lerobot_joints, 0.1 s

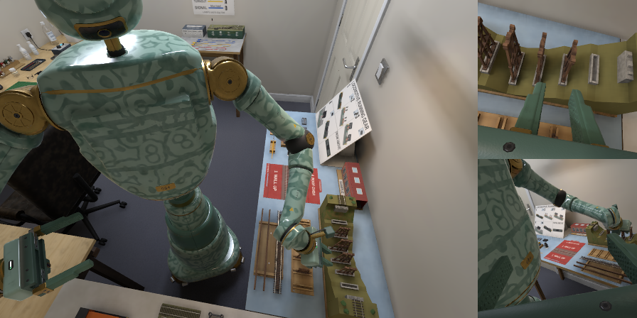R joints 24 51 -26 108 -69 94 -102, 322 -155 1258, -32 95 -7, 95 31 -5, 110. L joints 21 46 -48 89 34 -100 -42, 428 463 948, 29 64 -71, 91 -40 0, 28. Torso joints 526. Base. Camera 580 146 1726, -63 14 -76, 25 97 -3
{"right_j1.pos": 23.6, "right_j2.pos": 51.2, "right_j3.pos": -25.5, "right_j4.pos": 108.2, "right_j5.pos": -68.5, "right_j6.pos": 94.4, "right_j7.pos": -102.3, "right_grip.pos": 100, "left_j1.pos": 21.3, "left_j2.pos": 46.3, "left_j3.pos": -47.6, "left_j4.pos": 89.1, "left_j5.pos": 34.4, "left_j6.pos": -100.3, "left_j7.pos": -42.2, "left_grip.pos": 26, "t1.pos": 525.6, "forward.pos": 0.0, "left.pos": 0.0, "turn_left.pos": 0.0}

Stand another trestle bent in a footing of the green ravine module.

{"right_j1.pos": 23.7, "right_j2.pos": 51.2, "right_j3.pos": -25.4, "right_j4.pos": 108.4, "right_j5.pos": -68.4, "right_j6.pos": 94.3, "right_j7.pos": -102.0, "right_grip.pos": 100, "left_j1.pos": 17.6, "left_j2.pos": 44.4, "left_j3.pos": -50.0, "left_j4.pos": 92.7, "left_j5.pos": 33.0, "left_j6.pos": -105.0, "left_j7.pos": -35.0, "left_grip.pos": 26, "t1.pos": 524.3, "forward.pos": 0.2, "left.pos": -0.1, "turn_left.pos": 0.0}
